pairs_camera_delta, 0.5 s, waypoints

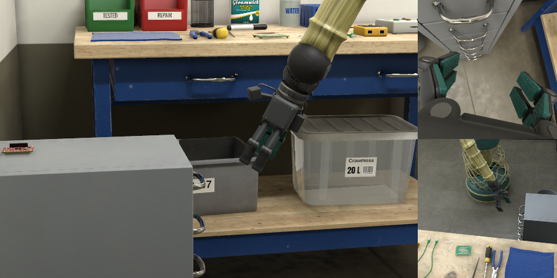R 104 39 1484, -43 84 34, 32 -22 92, 96. Camera 456, 0 -97 -23

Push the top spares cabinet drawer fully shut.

done
